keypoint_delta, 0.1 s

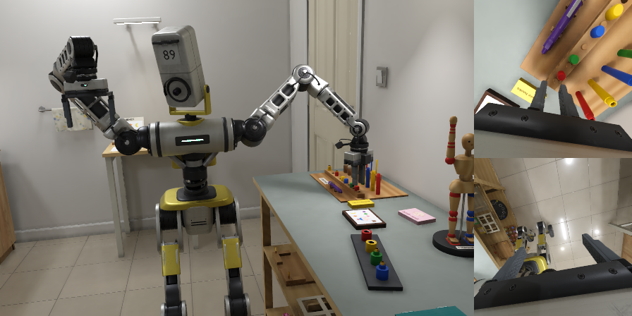R -432 162 1154, 0 100 0, -99 0 -13, 110. L 444 488 1475, 0 100 0, 85 0 53, 24. Base. Camera 559, -1 24 97, 100 5 0

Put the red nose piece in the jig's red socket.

R500500500 L503494556500499501502499499 B500500500
